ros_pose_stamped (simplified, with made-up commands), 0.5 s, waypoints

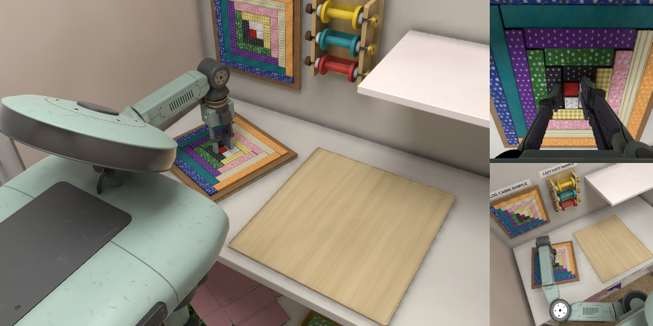R 721 253 41, 0 0 -100, 95 -31 0, 32. Base. Camera -198 -526 939, 62 47 -63, 56 -82 -6
pose: {position: {x: 0.7212, y: 0.2526, z: 0.0415}, orientation: {x: 0.808, y: 0.589, z: 0.002, w: 0.000}}
gripper: {position: 0.0316}
base: {forward: 0.0000, left: 0.0000, turn_left: 0.000}

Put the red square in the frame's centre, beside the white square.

pose: {position: {x: 0.7215, y: 0.2542, z: 0.0521}, orientation: {x: 0.808, y: 0.589, z: 0.002, w: 0.000}}
gripper: {position: 0.0748}
base: {forward: -0.0004, left: -0.0001, turn_left: 0.000}
